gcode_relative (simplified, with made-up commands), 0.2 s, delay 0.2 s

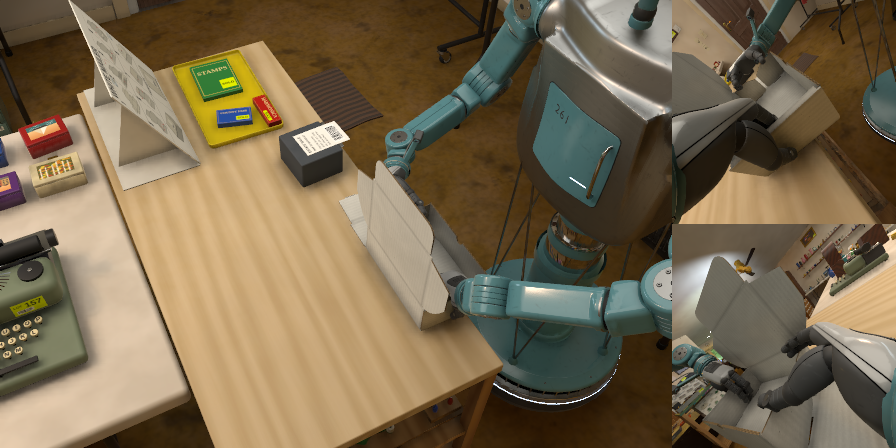R 451 -107 838, 2 100 -9, 100 -2 8, 75, tips 17 3 125, 21 93 126, 6 94 125. L 467 111 786, 0 0 -100, 3 100 0, 7, tips 16 -37 123, 21 -59 125, 4 -59 124. Base. Camera 994 656 1899, -29 -58 -76, -89 45 -1

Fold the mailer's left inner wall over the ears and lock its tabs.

T1 G91 G1 X0.0 Y0.0 Z0.0 A0.0 B0.0 C0.0 S79.4
T2 G91 G1 X0.0 Y0.0 Z0.0 A0.0 B0.0 C0.0 S14.4
T2 M100 (thumb) -0.3 4.2 0.3
T2 M100 (index) 0.0 -4.1 0.1
T2 M100 (middle) 0.0 -4.0 0.1
